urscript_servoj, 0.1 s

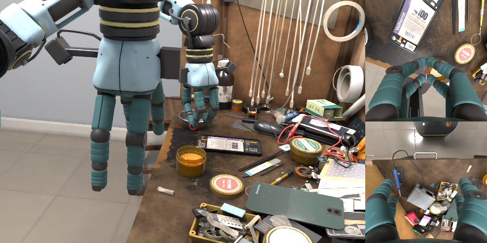R joints 130 29 -107 92 -56 94 149, 449 -101 218, 0 0 -100, 0 100 0, 112, tips 19 -66 131, 19 66 131, -19 66 131, -19 -66 131. L joints -44 133 40 97 -58 68 -28, 510 261 97, 8 -11 -99, 51 -85 14, 0, tips 19 7 131, 19 -7 130, -19 -7 131, -19 9 130. Torso joints 521. Camera 542 -437 417, -9 90 -43, 99 12 4
servoj([2.2656, 0.5120, -1.8594, 1.6052, -0.9752, 1.6335, 2.5944]) # right
rq_move(0) # right
set_thumb([0.019, -0.066, 0.131]) # right
set_index([0.019, 0.066, 0.131]) # right
set_middle([-0.019, 0.066, 0.131]) # right
set_ring([-0.019, -0.066, 0.131]) # right
servoj([-0.7651, 2.3207, 0.6976, 1.6861, -1.0149, 1.1892, -0.4860]) # left
rq_move(255) # left
set_thumb([0.019, 0.007, 0.131]) # left
set_index([0.019, -0.007, 0.130]) # left
set_middle([-0.019, -0.007, 0.131]) # left
set_ring([-0.019, 0.009, 0.130]) # left
set_torso([0.521])

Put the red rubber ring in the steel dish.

servoj([-0.7322, 2.2002, 0.6484, 1.6395, -1.0774, 1.3079, -0.8365]) # left
rq_move(254) # left
set_index([0.019, -0.005, 0.130]) # left
set_middle([-0.019, -0.005, 0.130]) # left
set_ring([-0.019, 0.007, 0.130]) # left
